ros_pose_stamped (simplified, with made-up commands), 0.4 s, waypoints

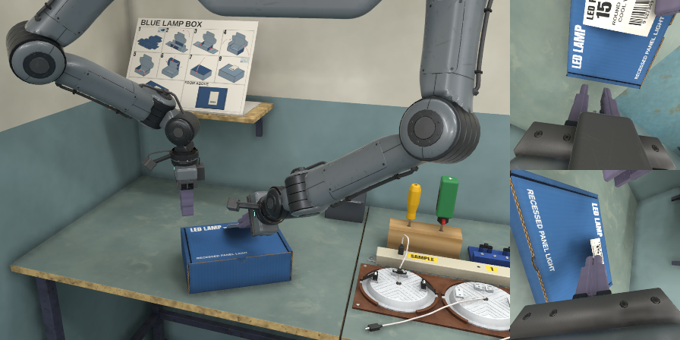R 173 128 149, 56 57 -59, 55 27 79, 0. L 167 277 173, 0 0 -100, -89 -45 0, 23. Base. Camera -825 -135 687, 91 22 -36, 24 -97 1
right_pose: {position: {x: 0.1733, y: 0.1279, z: 0.1486}, orientation: {x: 0.420, y: 0.787, z: 0.433, w: 0.128}}
right_gripper: {position: 0.0004}
left_pose: {position: {x: 0.1669, y: 0.2772, z: 0.1734}, orientation: {x: -0.852, y: 0.523, z: -0.002, w: 0.001}}
left_gripper: {position: 0.0233}
base: {forward: 0.0000, left: 0.0000, turn_left: 0.000}

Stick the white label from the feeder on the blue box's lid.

right_pose: {position: {x: 0.1587, y: 0.1203, z: 0.1086}, orientation: {x: 0.421, y: 0.787, z: 0.432, w: 0.131}}
right_gripper: {position: 0.0002}
left_pose: {position: {x: 0.1884, y: 0.2310, z: 0.1534}, orientation: {x: -0.853, y: 0.522, z: -0.002, w: 0.001}}
base: {forward: 0.0006, left: 0.0002, turn_left: -0.001}
